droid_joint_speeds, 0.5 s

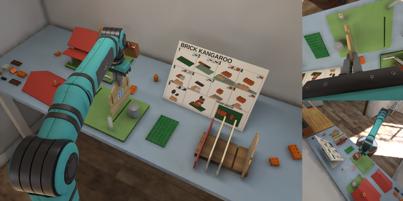R joints -28 3 96 0 81 19, 617 295 201, 0 0 -100, -16 99 0, 5. Base. Camera 51 -311 977, 54 41 -74, 60 -80 0

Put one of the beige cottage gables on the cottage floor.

[0.00, 0.01, 0.07, 0.00, -0.08, 0.00, 1.00, 0.000, 0.000, 0.000]
